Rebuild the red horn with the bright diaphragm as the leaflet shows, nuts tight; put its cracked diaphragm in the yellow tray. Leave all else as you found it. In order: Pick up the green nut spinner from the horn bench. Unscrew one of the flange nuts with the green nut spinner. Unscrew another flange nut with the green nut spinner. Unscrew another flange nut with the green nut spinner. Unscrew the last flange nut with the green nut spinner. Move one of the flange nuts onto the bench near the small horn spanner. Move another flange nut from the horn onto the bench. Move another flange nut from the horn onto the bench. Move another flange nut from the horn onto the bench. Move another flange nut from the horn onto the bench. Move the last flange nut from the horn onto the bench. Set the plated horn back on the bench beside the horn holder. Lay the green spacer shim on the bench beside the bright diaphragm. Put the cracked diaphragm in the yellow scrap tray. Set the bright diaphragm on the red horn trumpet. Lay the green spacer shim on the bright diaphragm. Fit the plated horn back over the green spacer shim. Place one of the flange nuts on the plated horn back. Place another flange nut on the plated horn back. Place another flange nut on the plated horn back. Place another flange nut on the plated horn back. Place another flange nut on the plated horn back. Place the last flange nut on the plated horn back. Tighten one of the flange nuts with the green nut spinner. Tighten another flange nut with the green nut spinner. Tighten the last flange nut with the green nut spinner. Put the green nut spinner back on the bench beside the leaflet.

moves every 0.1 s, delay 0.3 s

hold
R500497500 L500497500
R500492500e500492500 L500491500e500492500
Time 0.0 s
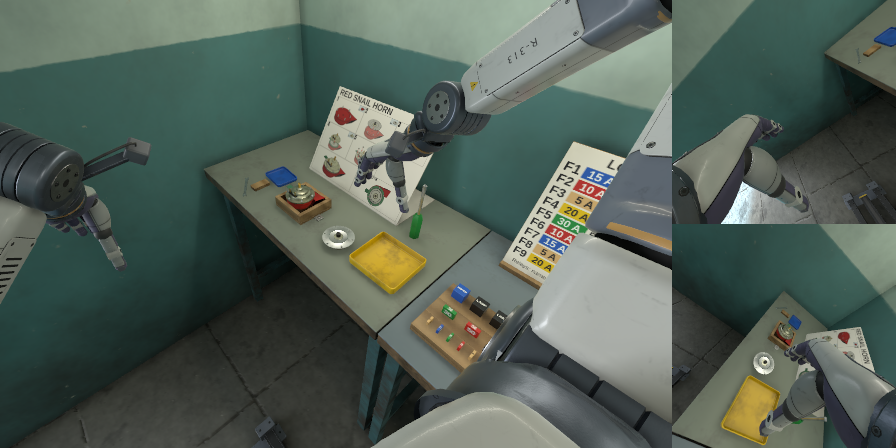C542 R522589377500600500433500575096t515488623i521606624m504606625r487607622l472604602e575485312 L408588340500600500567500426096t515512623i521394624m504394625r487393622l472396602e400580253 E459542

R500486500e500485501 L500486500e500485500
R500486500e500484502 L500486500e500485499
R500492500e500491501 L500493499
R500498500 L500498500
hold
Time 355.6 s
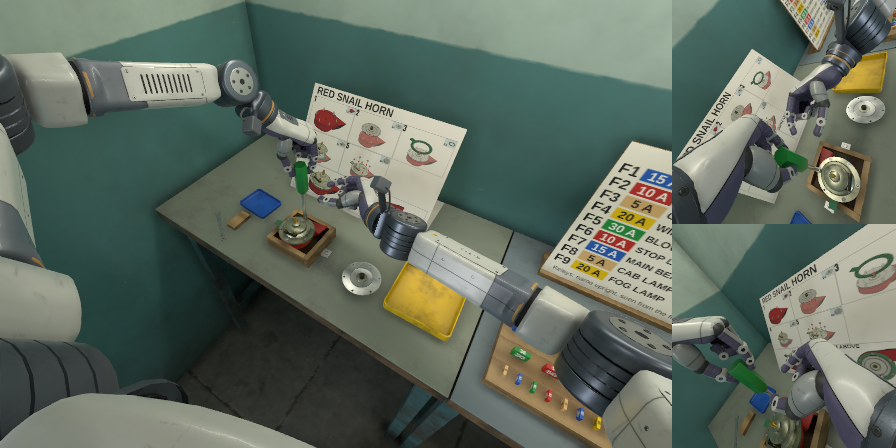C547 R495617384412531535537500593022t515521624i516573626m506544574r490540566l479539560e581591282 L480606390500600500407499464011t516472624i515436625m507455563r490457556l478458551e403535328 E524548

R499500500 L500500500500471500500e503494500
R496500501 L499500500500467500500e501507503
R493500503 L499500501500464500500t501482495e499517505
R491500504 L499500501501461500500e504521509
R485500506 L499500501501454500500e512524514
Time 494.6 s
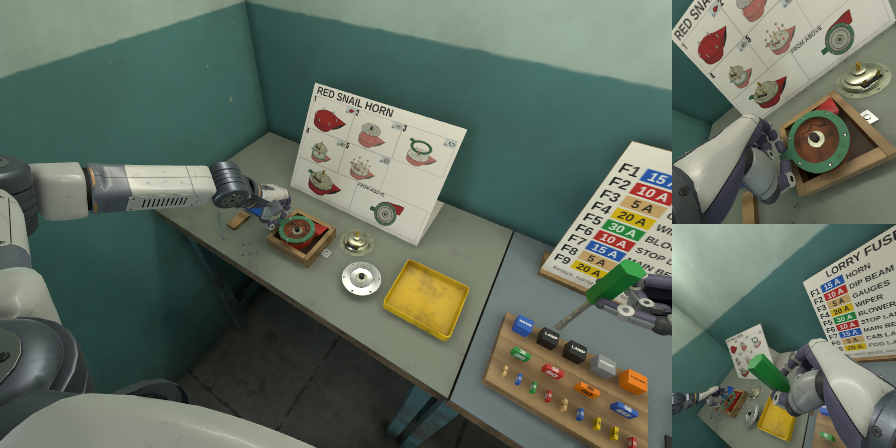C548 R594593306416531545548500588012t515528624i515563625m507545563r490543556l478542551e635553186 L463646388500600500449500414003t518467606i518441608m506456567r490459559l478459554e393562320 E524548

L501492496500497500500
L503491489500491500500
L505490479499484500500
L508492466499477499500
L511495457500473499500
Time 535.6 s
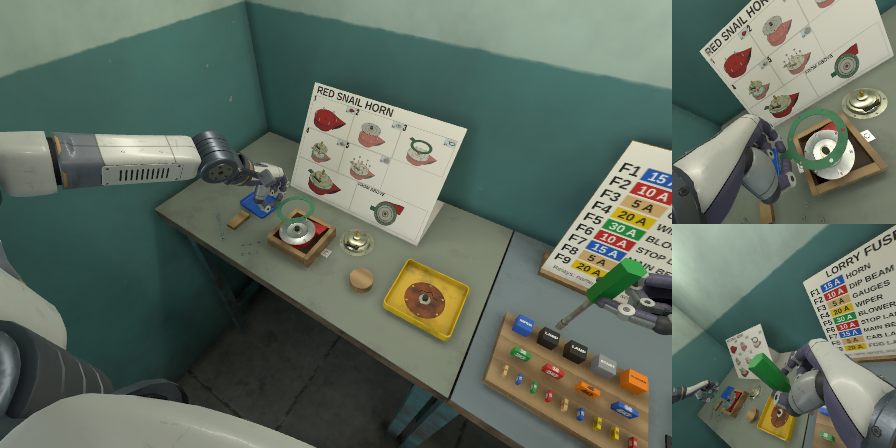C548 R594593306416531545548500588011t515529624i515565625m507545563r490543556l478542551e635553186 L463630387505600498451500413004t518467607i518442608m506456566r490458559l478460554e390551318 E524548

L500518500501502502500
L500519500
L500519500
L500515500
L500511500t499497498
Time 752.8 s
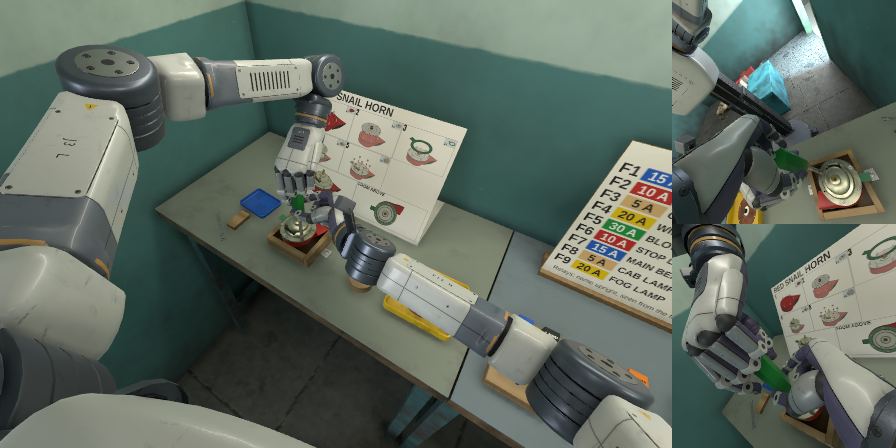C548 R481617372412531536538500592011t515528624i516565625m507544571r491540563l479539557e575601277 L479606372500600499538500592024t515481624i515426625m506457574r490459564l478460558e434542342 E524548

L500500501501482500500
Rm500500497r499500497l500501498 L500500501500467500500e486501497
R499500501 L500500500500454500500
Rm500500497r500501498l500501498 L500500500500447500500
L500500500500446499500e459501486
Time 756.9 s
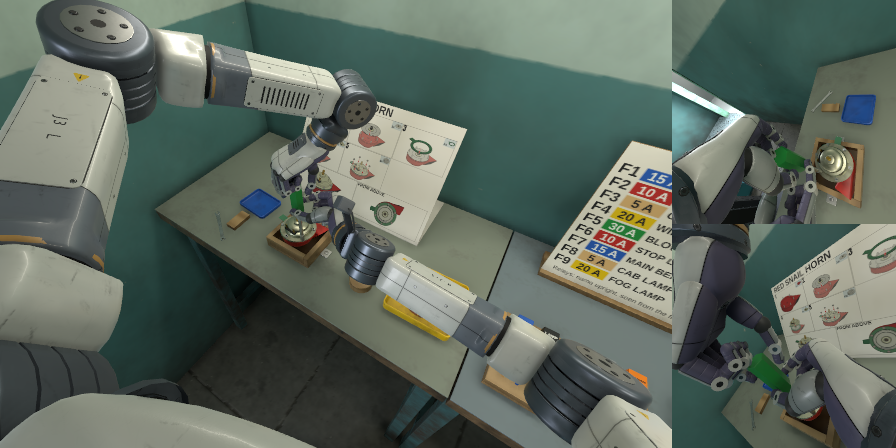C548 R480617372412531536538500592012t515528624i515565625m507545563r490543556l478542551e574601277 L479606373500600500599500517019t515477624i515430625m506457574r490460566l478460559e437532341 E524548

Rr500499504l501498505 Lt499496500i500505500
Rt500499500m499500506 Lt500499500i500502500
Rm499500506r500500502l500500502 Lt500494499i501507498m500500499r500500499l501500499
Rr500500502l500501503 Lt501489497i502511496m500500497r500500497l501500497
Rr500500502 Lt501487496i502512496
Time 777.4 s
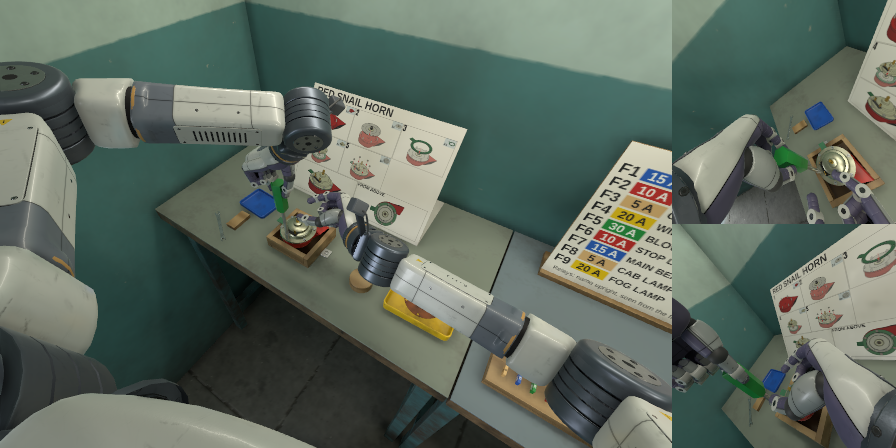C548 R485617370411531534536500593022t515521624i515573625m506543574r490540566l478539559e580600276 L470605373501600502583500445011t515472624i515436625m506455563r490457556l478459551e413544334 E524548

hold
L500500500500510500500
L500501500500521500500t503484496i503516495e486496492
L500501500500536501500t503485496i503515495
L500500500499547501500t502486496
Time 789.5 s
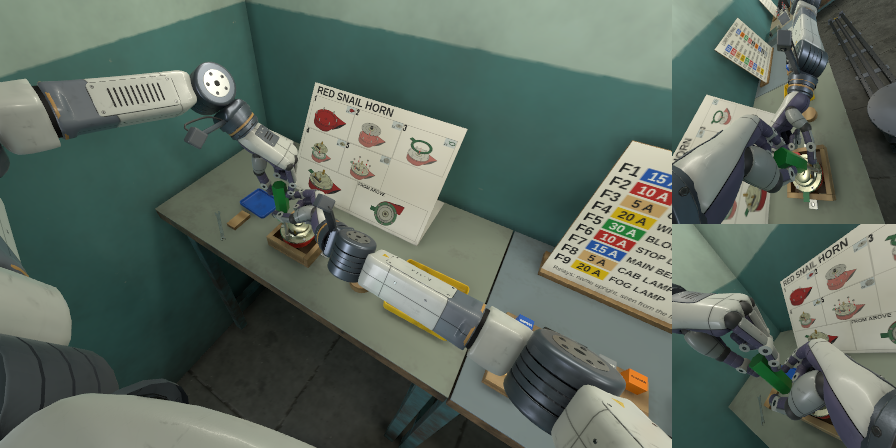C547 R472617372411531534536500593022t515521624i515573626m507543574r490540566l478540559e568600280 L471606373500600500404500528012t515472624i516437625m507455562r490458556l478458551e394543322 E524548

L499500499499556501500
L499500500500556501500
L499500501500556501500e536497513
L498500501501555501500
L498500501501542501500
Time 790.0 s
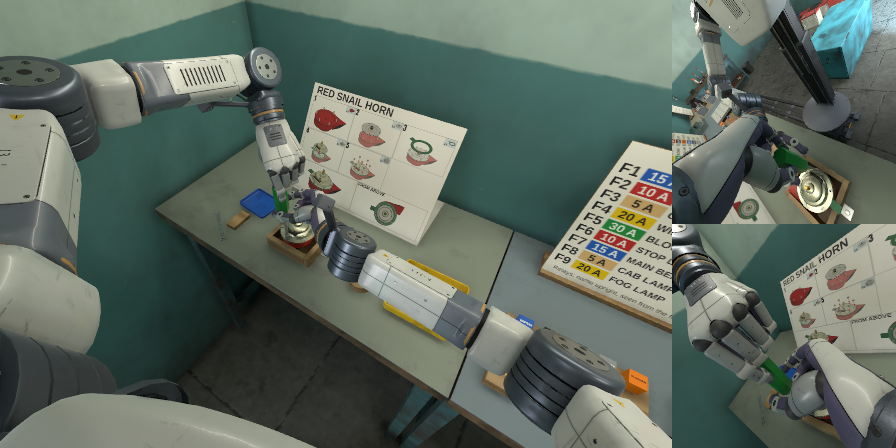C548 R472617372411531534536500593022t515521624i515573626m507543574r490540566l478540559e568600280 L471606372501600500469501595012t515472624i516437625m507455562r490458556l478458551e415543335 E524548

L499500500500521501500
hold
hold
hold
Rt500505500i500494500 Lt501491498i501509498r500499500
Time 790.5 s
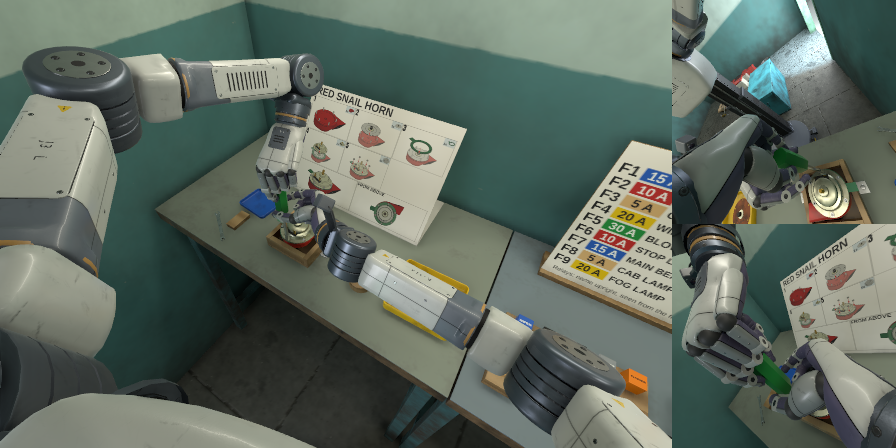C547 R472617372411531534536500593022t515521624i515573626m507543574r490540566l478540559e568600280 L470606372501600499536500593012t515472624i516437625m507455562r490458556l478458551e427542340 E524548

Lt500497499i500503499r500499500
Rt500505500i500494500 Lt500501500i500499500r500501500
Rt500505500i500494500 Lt500503500i500497500r500501500
Rt500504500i500494500 Lt500505500i500494500m500500501
Rt500500499i500496500 Lt500509500i500491500m500501505r500501502l500501501
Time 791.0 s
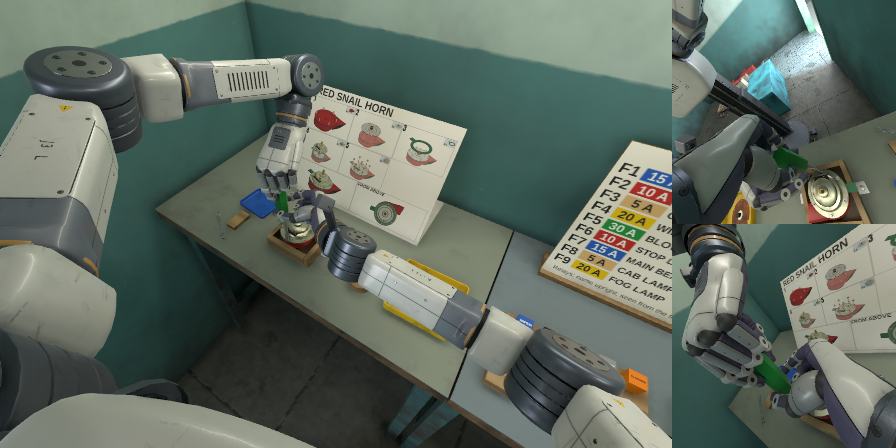C548 R472617372411531534536500593016t515525624i515568626m507543574r490540566l478540559e568600280 L470606372500600500536500593013t515473624i515436626m507455562r490457556l478458551e427542340 E524548

Rt500505498i501494498r500500499 Lt500505500i500493500m500501506r500501506l501502505
Rt501510498i502490497m500500498r500500497l501500498 Lm500500506r500501505l500502504
Rt501515497i502488496m500500497 Lm499500506l501502506
Rm500500497r500500497l501501497 Lm499500505r500500502
Ri501487496m500500497r500500497 Lm500501504r500500502l501500504
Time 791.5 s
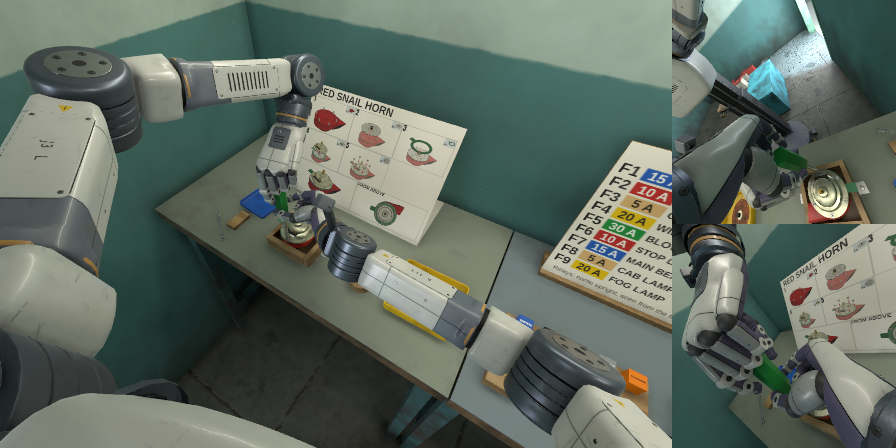C548 R472617372411531534536500593012t515526624i515564626m507543574r490540566l478540559e568600280 L470606372500600500536500593025t515481624i516426626m507456567r490460560l478460554e427542340 E524548

Ri502487496m500500497l500500498 Lm500500502r500500502l500500502
Rm500500497r500500497l500500498 L500500500500498500500i499501500r500500502
L500500500500489500500r500500502e497499499
Rm500500497r500501497l500501498 L500500501500478500500r500500502
L500500501500463500500
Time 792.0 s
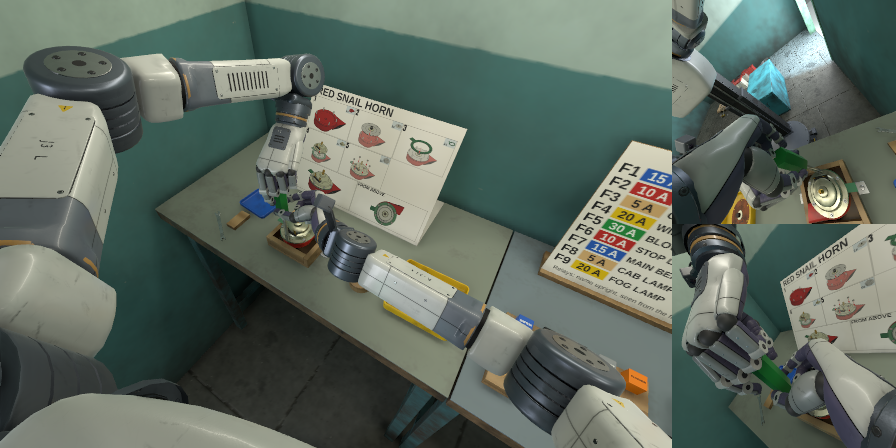C548 R472617372411531534536500593011t515528624i515564625m507543569r490540561l479540555e568600280 L470606372500600500535500593025t515481624i516426626m506456574r490460564l479461559e427542340 E524548

Rm500500497r500501498l500501498 L500500500500452500500e474501491
R499500501 L499500500500446500500
Rm500501498r500501498l500501498 L500499501501445500500
L501500501501445499500e456503478
L501500500500445499500
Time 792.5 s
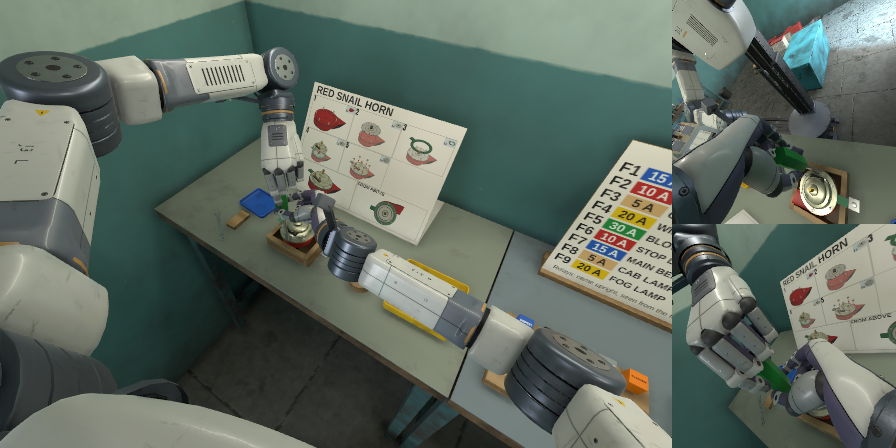C548 R472617372411531534536500593011t515528624i515564625m507543565r490541558l478541552e568600280 L470606372500600500478500598025t515481624i515426626m506456574r490460566l479461559e421543338 E524548

Rt502514496m500501499r499502499 L501500500500444499500e456497470
L500499500501445499500
L500499500501448499500
L500499500501449499500
L501500500500454499500
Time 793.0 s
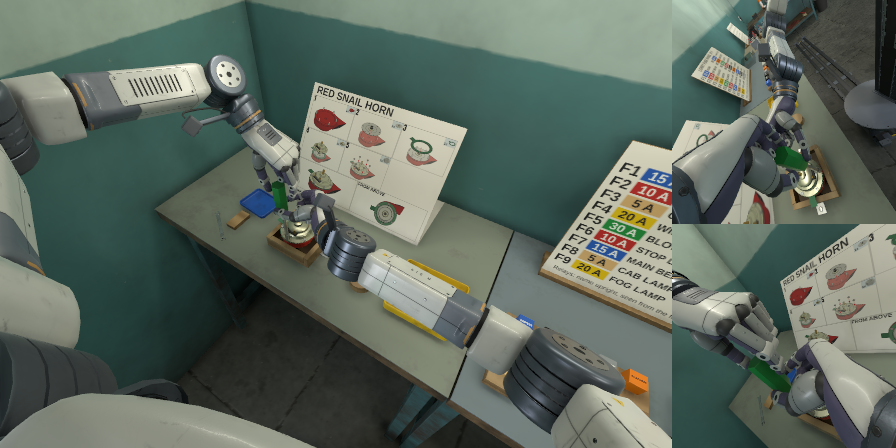C548 R472617373411531534536500593011t515528624i515564626m507545563r490543556l478542551e568600280 L471606373499600500407499536024t515481624i515426626m506456574r490460566l479461559e400543327 E524548

L501500500500459500500e485497484
L501500500500462500500
L501500500500463500500
R500500500 L500500500500462500500e496504496
L499499501501462500500
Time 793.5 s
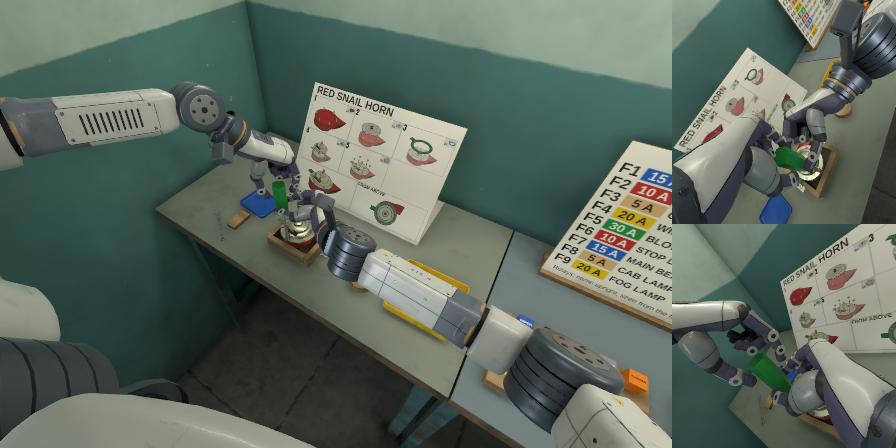C548 R472617373411531534536500593011t515528624i515564626m507545563r489543555l478542551e568600280 L471607373499600500410499457024t515481624i515426626m506456574r490460566l479461559e387543314 E524548

L499500501501460500500
L500499501501457500500
L501499501500453500500
L501500501500449500500
L500500501500446500500e539490533
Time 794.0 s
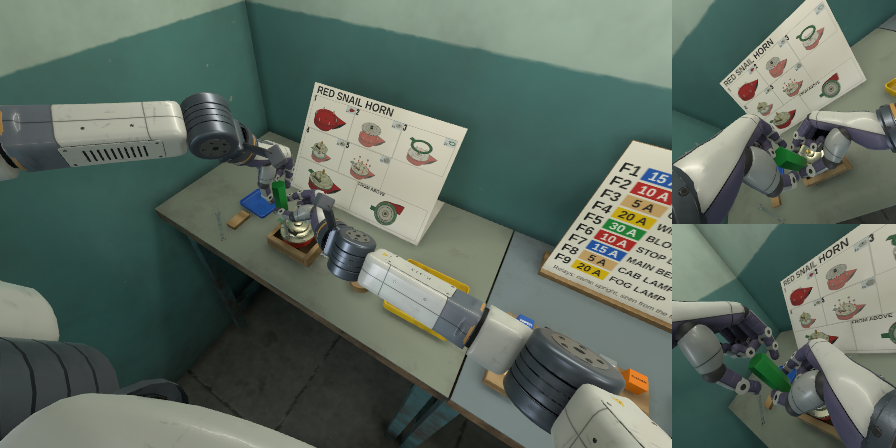C548 R472617373411531534536500593011t515528624i515564626m507545563r489543555l478542551e568600280 L470606373500600500458500409024t515481624i515426626m506456574r490460566l479461559e386543313 E524548

L500501501500445500500
L500500501500444501500e547493532
L500501499499444501500
L500500499499445501500e544499523
L500501499499445501500e541492518
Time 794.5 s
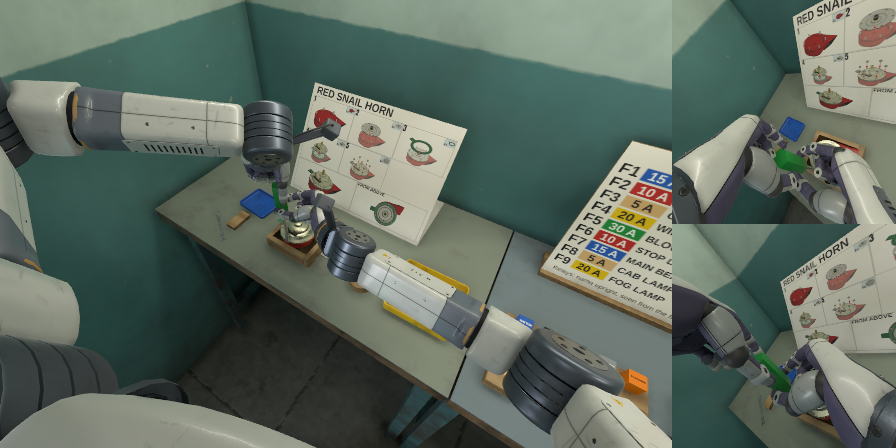C548 R471617373411531534536500593011t515528624i515564626m507545563r489543555l478542551e568600280 L470606374501600500546500411024t515481624i515426626m506456574r490460566l479461559e401540327 E524548

L500500499499444501500e540485514
L500499499499444500500e536482510
L500499500500456500500e525485505
L500499500500477500500
hold
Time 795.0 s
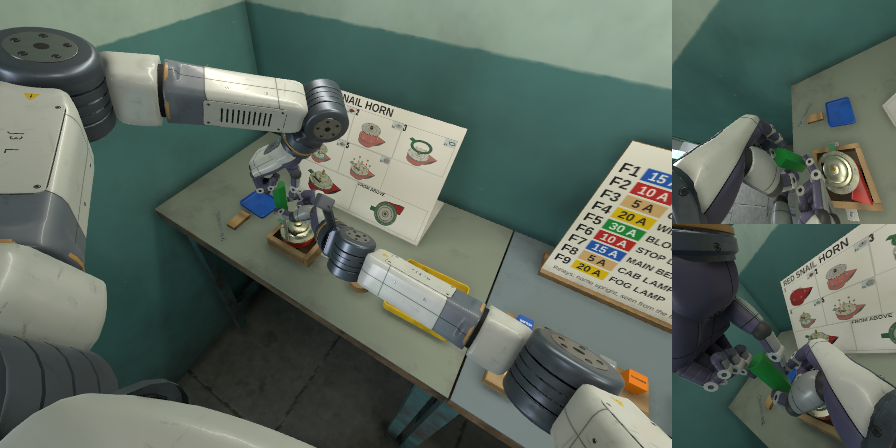C548 R471617373411531534536500593011t515528624i515564626m507545563r489543555l478542551e568600280 L470607373500600500599500490024t515481624i515426626m506456574r490460566l479461559e422537338 E524548

hold
hold
hold
Rt501510498i501490497 Lt500495500i500506500
Rt500503499i500497499
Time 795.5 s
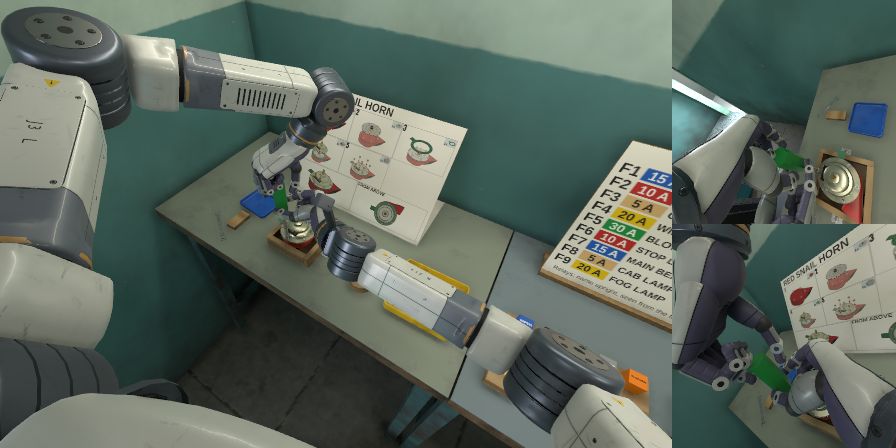C548 R471617373411531534536500593011t515528624i515564626m507545563r489543555l478542551e568600280 L470606373500600500598500520024t515481624i515426626m506456574r490460566l479461559e429533339 E524548

Rt500499500i500501500 Li500507499
Rt500497500i500503500 Lt500496500i500507499
Rt500495500i500505500 Li500506500
Rt500492500i500508500m500499505r500498504l500498503 Lt500496500
Rt500496500i500506500m500498507l501497505 Lt500499500i500501500
Ri500503500m499499508r500498507l500499503 Lt500495499i501505498m500500499r500500499l500500499
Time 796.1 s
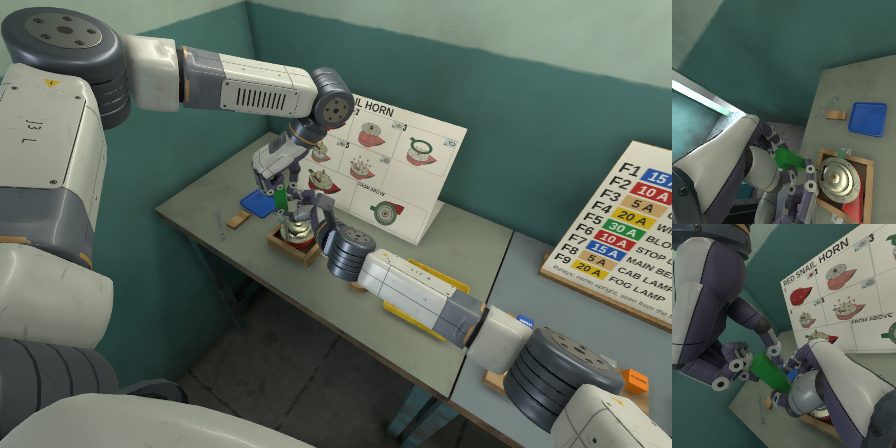C548 R472617373411531534536500593014t515526624i515566626m507545563r489543555l478542551e568600280 L470606373500600500598500519016t515476624i515434625m506456574r490460566l479461559e429533339 E524548

Rm499500506r500500504l501499505 Lt501490498i502510497m500500497r500500497l501500497
Rm499500504r500500502 Lt501488497i502512496
Rm500500502r500500502l501499504 Lm500500497r500500497l501499497
Rm500500502r500500502 Lt501487497i502512497m500500497r500500497l501499497
Rr500500502 Lm500500497
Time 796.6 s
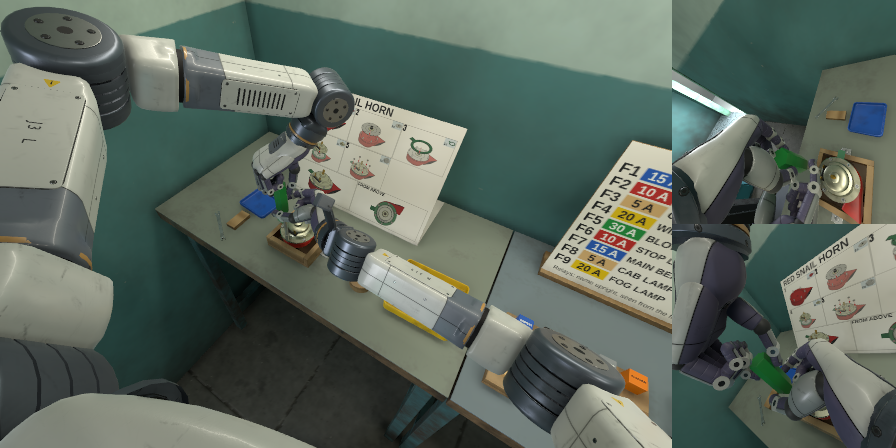C548 R471617373411531534536500593023t515521624i515573626m506544572r490541562l478540557e568600280 L470606373500600500598500519012t515473624i516437625m506456572r490460564l479461557e429533339 E524548

Rr500500502 Li501512497m500500497r500500497l500500498
L500500500500502500500
Rr500499501 L500500501500510500500i501512496m500500497r500499497l500500498
L500500501500520500500
L500500500500535500500m500500497r499499498l500499498e487491494
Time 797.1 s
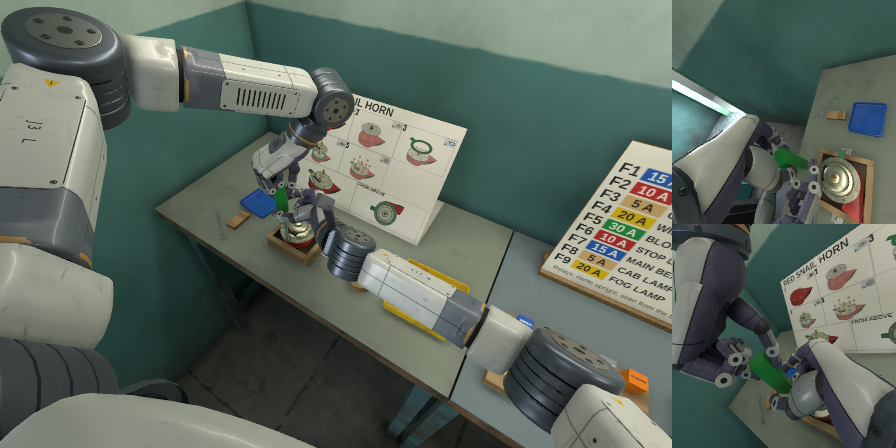C548 R471617373411531534536500593022t515521624i515573626m506543574r490541565l479539559e568600280 L470606373500600500598500519011t515473624i516437625m506456568r491460560l479460554e429533339 E524548

L500500500500547500500
L500500500500554500500
L500500500500555500500m500499499r500498499l500499499e463495484
L500500500500555500500e457506481
L501500500500555500500
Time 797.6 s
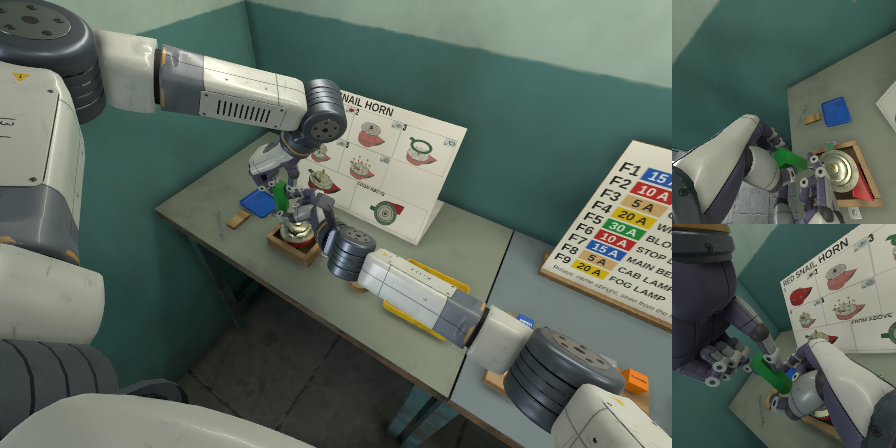C548 R471617373411531534536500593022t515521624i515573626m506543574r490540566l479539559e568600280 L470606373500600500593500464012t516473624i515437625m506456564r490459557l479459551e423530337 E524548

L501501500500555500500e450523473
L500500500500555499500
L499500500500553499500
L500500500500552499500
L500500500500548499500
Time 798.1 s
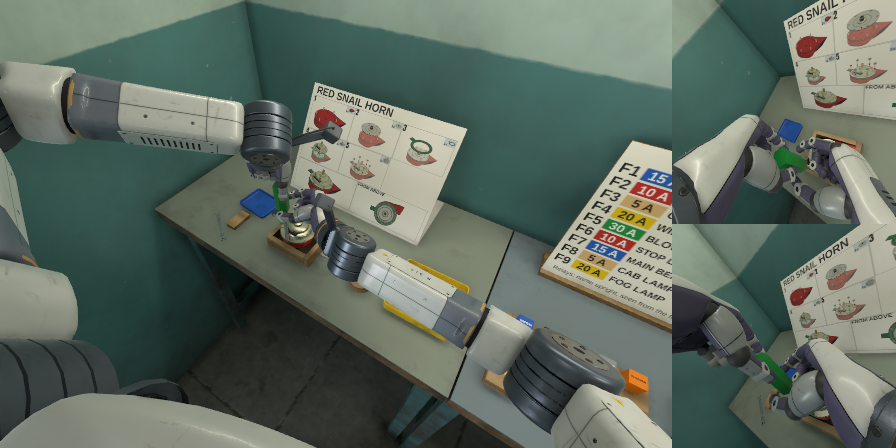C548 R471617373411531534536500593022t515521624i515573626m506543574r490540566l479539559e568600280 L471606373499600499522500402012t516473624i515437625m506455563r490457556l478458550e402535327 E524548

L500501500500543499500
L500501500500540499500e493501491
L500501501500537500500
L499500501500537500500e500505501
L499501501500537500500
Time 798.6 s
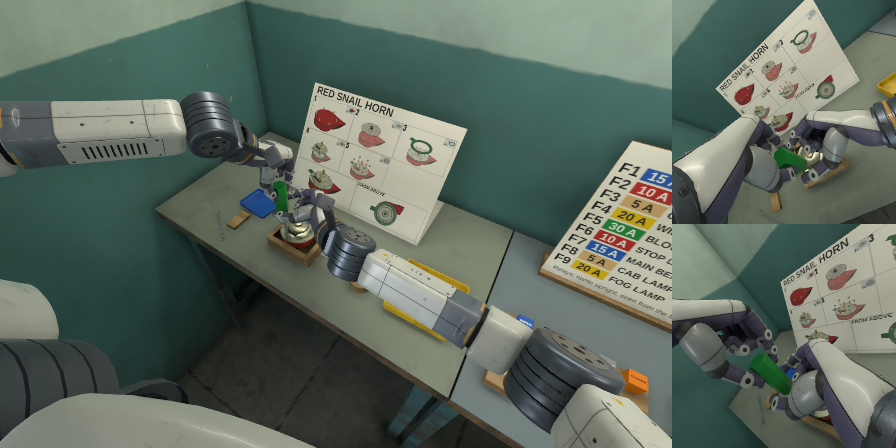C547 R472617373411531534536500593022t515521624i515573626m506543574r490540566l479539559e568600280 L471606373500600500440500420012t516473624i515437625m506455563r490457556l478458550e386542313 E524548

L499501500500539499500
L501500500500540499500
R501500500 L501500499500544500500e520497520
L500500500500550500500
L500500500500554500500
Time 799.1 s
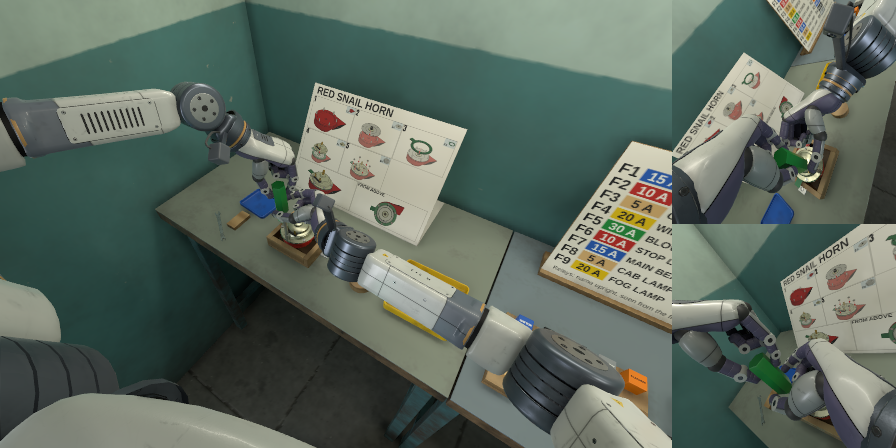C547 R472617373411531534536500593022t515521624i515573626m506543574r490540566l479539559e568600280 L471606373500600500403500474012t516473624i515437625m506455563r490457556l478458550e387543315 E524548

R500500500 L500500500499555500500
L500500499500556500500e544500531
L500500499500556500500
L500500500500555501500e546496524
L499500500500556501500
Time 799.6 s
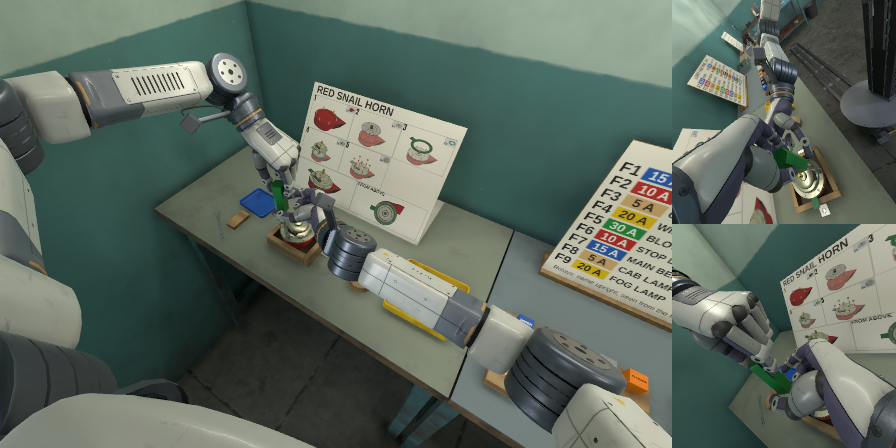C548 R472616372411531534536500593022t515521624i515573626m506543574r490540566l479539559e568600280 L471606373500600500419500559012t516473624i515437625m506455563r490457556l478458550e401543327 E524548

L499500501500556501500
L499500500500556501500e534495512
L499500500500545502500
L499500500501525502500
hold
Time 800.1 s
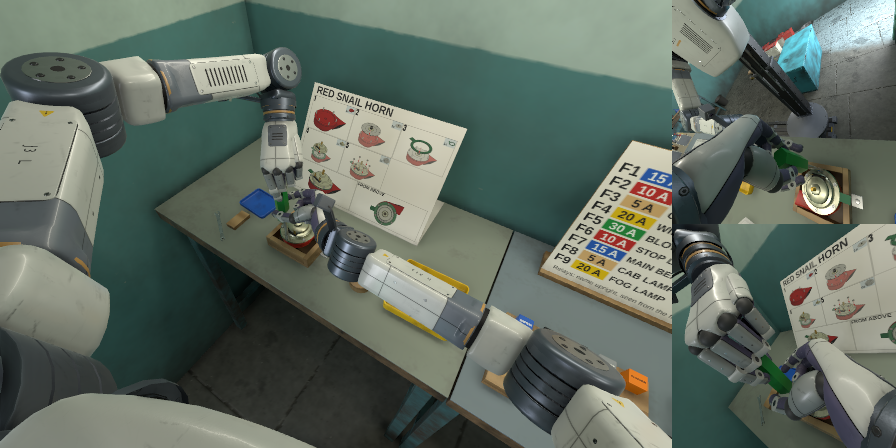C548 R472617372411531534536500593022t515521624i515573626m506543574r490540566l479539559e568600280 L471606373501600500505500600012t516473624i515437625m506455563r490457556l478458550e422543338 E524548

L499500501500501500500
L499500501
hold
Rt500505500i500494500 Lt500490497i502510497
Lt500496499i501504499
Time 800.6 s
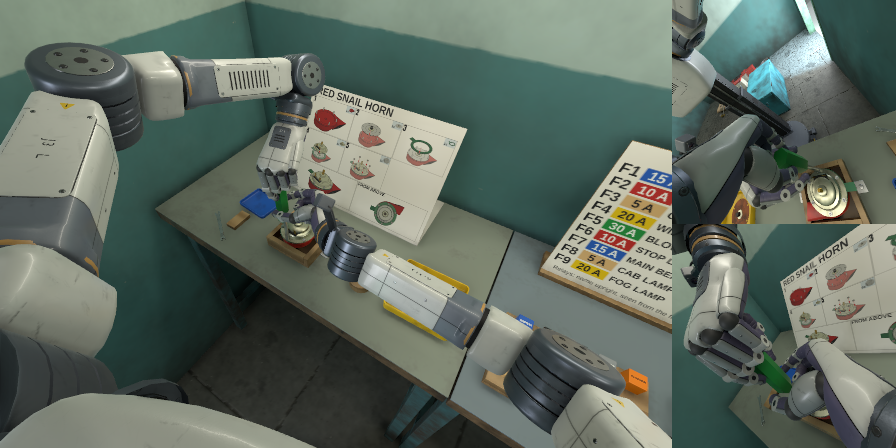C548 R472617372411531534536500593022t515521624i515573626m506543574r490540566l479539559e568600280 L471606373500600500536500593012t516473624i515437625m506455563r490457556l478458550e428541340 E524548

Ri500494500 Lt500501500i500499500
Rt500504500i500494500 Lt500503500i499497500
Rt500504500i500494500 Lt500505500i500495500
Rt500504500i500498499 Lt500508500i500490500m500500503r500501502l500501501
Rt500501500i500496499 Lt500504500m500501506r500502506l500502505
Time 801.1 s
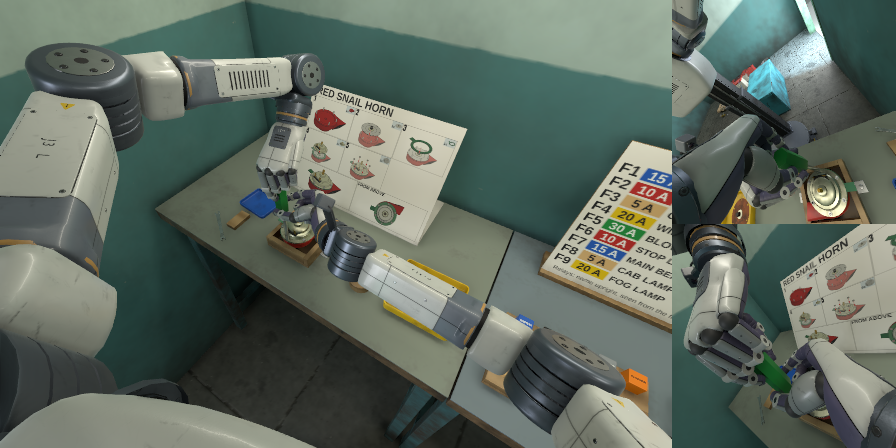C548 R472617373411531534536500593015t515525624i515568626m506543574r490540566l479539559e568600280 L470606373500600500536500593014t516474624i515435625m506455563r490457556l478458550e428541340 E524548

Rt500506499i501492498m500500499r500500499l500500499 Li500495500m500502508r500501504l500502504
Rt501510497i502487497m500500497r500500497l501500497 Lm500501507r500501503l501501506
Rt501514496i502486496 Li500501500m500500505r500502504
Rm500500497r500500497l501501497 Ll501500504
Rt501514496m500500497r500500497l501501497
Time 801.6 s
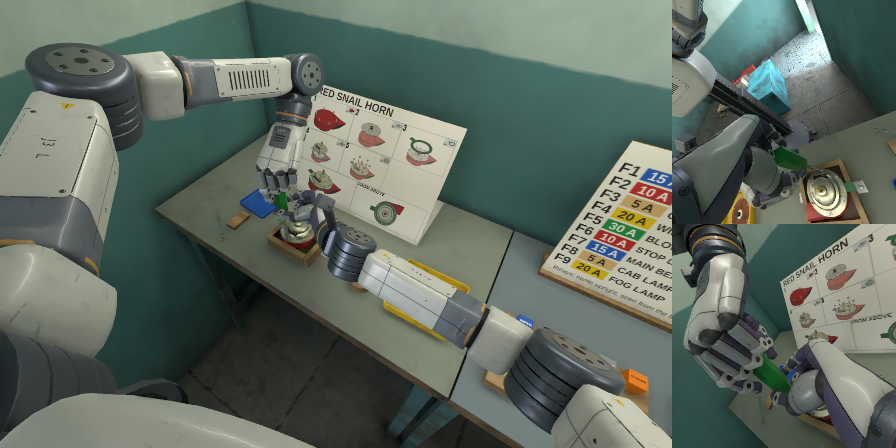C548 R472617373411531534536500593012t515527625i515564626m506543574r490540565l478539559e568600280 L470606373500600500536500593024t516480624i515425625m506457570r490459561l478461555e428541340 E524548

Ri502486496m500500497 L500500500500499500500m500500501r500500502
Rt501513497m500500497r500500497l500500498 L500500500500491500500
L500500500500481500500r500499501
Rm500500497r500501497l500500498 L500500500500466500500e486501496
L500500500500453500500
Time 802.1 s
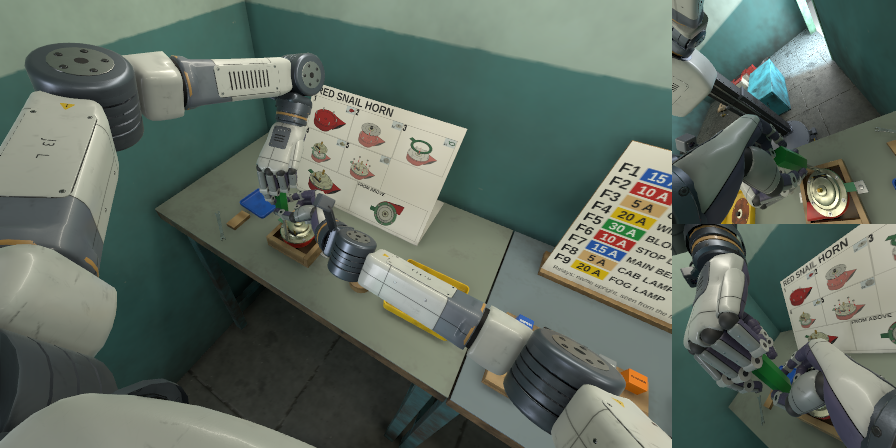C548 R472617373411531534536500593011t515528624i515564626m506544569r490540561l479540554e568600280 L470606373500600500534500594024t516480624i515426625m506456574r490461565l479461559e428541340 E524548

Ri502487496m500500497r500501498l500501498 L500500500501447500500
L500500500500445500500e460503483
L500500500500444499500
R500500500t502514496m500501498r500501499l500501499 L500500500500444499500e455500475
L500500500501444499500
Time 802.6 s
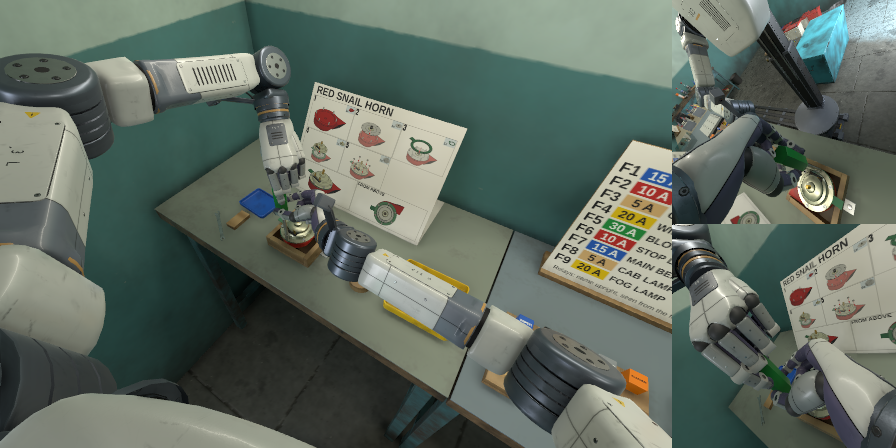C548 R472617372411531534536500593011t515527624i515563626m506544565r490541557l478540552e568600280 L471606373499600500464499593024t516480624i515426625m506456574r490460566l479461559e419543337 E524548

L500499500501445500500
Rr499502499 L500499500501447500500e463498469
L501500500501448499500
L501500500501453499500
L501500500500458499500
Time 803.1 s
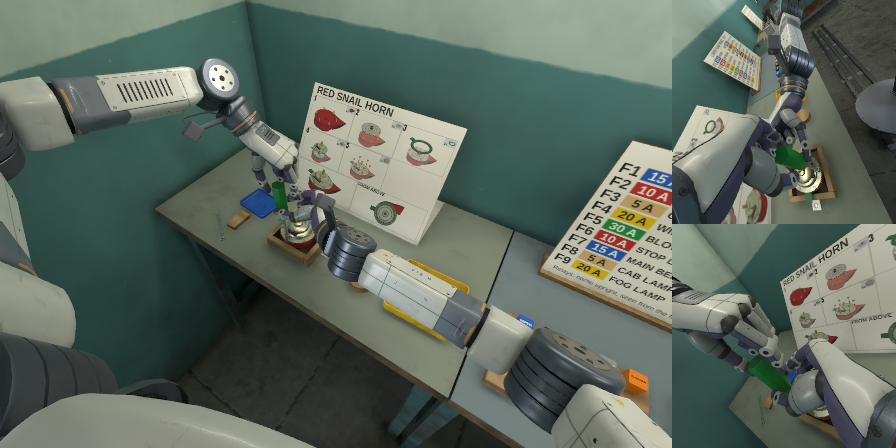C548 R472617373411531534536500593011t515528624i515563626m506545562r490542556l478542551e568600280 L471606373499600500402499522024t516480624i515426625m506456574r490460566l479461559e397543324 E524548

L500500500500461499500
L500500500500463500500
L501500500500463500500e497504497
L501499500500462500500
L500500501501460500500
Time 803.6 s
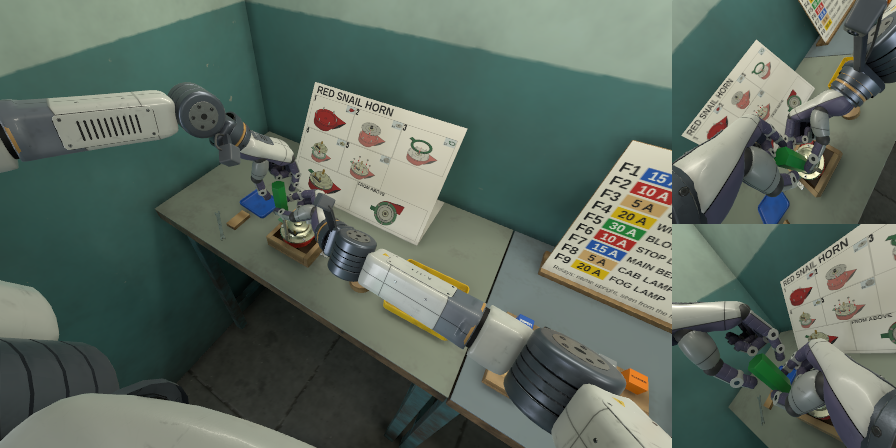C548 R472617373411531534536500593011t515528624i515563626m506545562r489543555l478542550e568600280 L471606373500600500415500447024t516480624i515426625m506456574r490460566l479461559e386543313 E524548

L500499501501456500500
L500500501500452500500
L500500501500448500500
L500500501500446501500
L500500501500445501500
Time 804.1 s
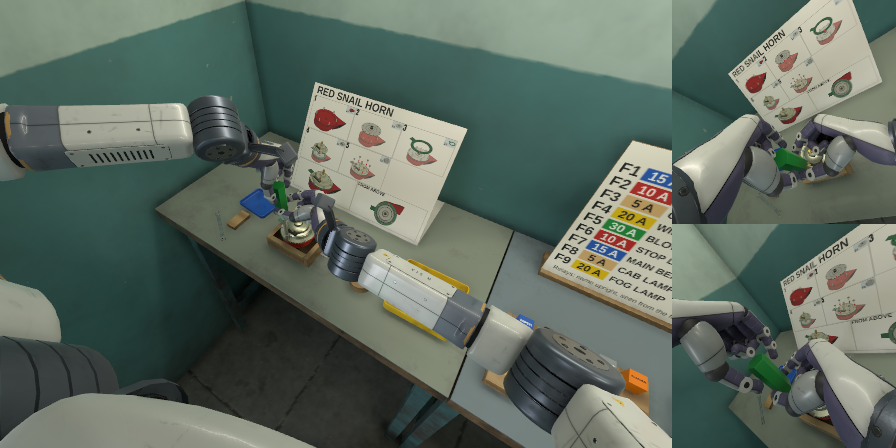C547 R472617373411531534536500593011t515528624i515563626m506545562r489543555l478542550e568600280 L471606373500600500471500404024t516480624i515426625m506456574r490460566l479461559e387544315 E524548

L500500501500444501500e545495532
L499500500500445501500
L499500499499444501500e542499523
L500501499499444500500e542492519
L501501499499444500500e543478515
